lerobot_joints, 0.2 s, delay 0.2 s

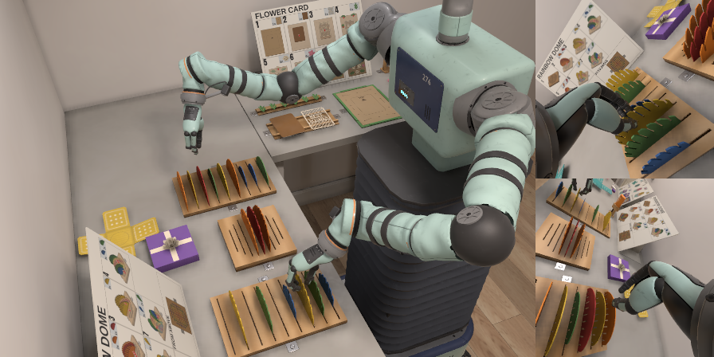R joints 49 24 3 77 90 -116 -3, 584 -219 172, 0 0 -100, 53 85 0, 5, tips 12 26 104, 13 52 105, 5 37 62. L joints 77 67 -101 122 42 -70 122, 461 214 78, 7 1 -100, -100 0 -7, 11, tips 12 -27 105, 18 -51 106, 3 -52 105. Torso joints 281. Base. Camera 721 828 972, -22 -72 -66, -94 33 -4
{"right_j1.pos": 48.9, "right_j2.pos": 24.2, "right_j3.pos": 3.0, "right_j4.pos": 76.7, "right_j5.pos": 90.4, "right_j6.pos": -116.5, "right_j7.pos": -3.2, "right_grip.pos": 7, "right_thumb_x.pos": 12.3, "right_thumb_y.pos": 26.5, "right_thumb_z.pos": 104.5, "right_index_x.pos": 13.1, "right_index_y.pos": 51.9, "right_index_z.pos": 105.5, "right_middle_x.pos": 5.1, "right_middle_y.pos": 36.7, "right_middle_z.pos": 62.1, "left_j1.pos": 77.2, "left_j2.pos": 66.6, "left_j3.pos": -101.3, "left_j4.pos": 122.2, "left_j5.pos": 41.7, "left_j6.pos": -70.0, "left_j7.pos": 121.9, "left_grip.pos": 14, "left_thumb_x.pos": 12.5, "left_thumb_y.pos": -27.4, "left_thumb_z.pos": 105.1, "left_index_x.pos": 18.0, "left_index_y.pos": -50.8, "left_index_z.pos": 105.6, "left_middle_x.pos": 3.2, "left_middle_y.pos": -51.8, "left_middle_z.pos": 105.2, "t1.pos": 280.9, "forward.pos": 0.0, "left.pos": 0.0, "turn_left.pos": 0.0}

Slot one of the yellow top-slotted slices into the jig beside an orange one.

{"right_j1.pos": 48.9, "right_j2.pos": 24.2, "right_j3.pos": 3.0, "right_j4.pos": 76.7, "right_j5.pos": 90.4, "right_j6.pos": -116.5, "right_j7.pos": -3.2, "right_grip.pos": 7, "right_thumb_x.pos": 12.4, "right_thumb_y.pos": 26.2, "right_thumb_z.pos": 104.5, "right_index_x.pos": 12.4, "right_index_y.pos": 52.2, "right_index_z.pos": 105.8, "right_middle_x.pos": 5.0, "right_middle_y.pos": 36.6, "right_middle_z.pos": 62.1, "left_j1.pos": 77.6, "left_j2.pos": 66.9, "left_j3.pos": -101.2, "left_j4.pos": 122.6, "left_j5.pos": 42.3, "left_j6.pos": -70.1, "left_j7.pos": 121.7, "left_grip.pos": 0, "left_thumb_x.pos": 12.4, "left_thumb_y.pos": -36.6, "left_thumb_z.pos": 105.2, "left_index_x.pos": 18.0, "left_index_y.pos": -42.5, "left_index_z.pos": 105.6, "left_middle_x.pos": 3.2, "left_middle_y.pos": -42.6, "left_middle_z.pos": 105.7, "t1.pos": 280.8, "forward.pos": 0.2, "left.pos": -0.1, "turn_left.pos": 0.0}
